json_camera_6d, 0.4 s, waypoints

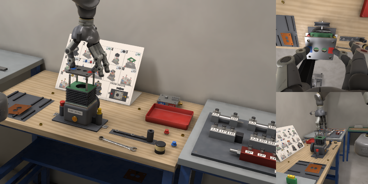R -228 -110 1632, -11 92 39, 94 22 -27, 75, tips 0 -53 176, 30 95 177, 0 46 176, -30 94 176. Base. Camera 1596, 9 -92 -39
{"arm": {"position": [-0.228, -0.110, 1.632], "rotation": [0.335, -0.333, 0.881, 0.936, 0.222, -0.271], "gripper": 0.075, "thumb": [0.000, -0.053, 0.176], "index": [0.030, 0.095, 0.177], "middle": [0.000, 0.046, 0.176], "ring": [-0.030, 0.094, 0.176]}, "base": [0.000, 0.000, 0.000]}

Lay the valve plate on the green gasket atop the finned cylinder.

{"arm": {"position": [-0.227, -0.107, 1.634], "rotation": [0.348, -0.332, 0.877, 0.932, 0.223, -0.286], "gripper": 0.059, "thumb": [0.000, -0.025, 0.170], "index": [0.030, 0.095, 0.177], "middle": [0.000, 0.009, 0.166], "ring": [-0.030, 0.094, 0.176]}, "base": [0.000, 0.000, 0.000]}
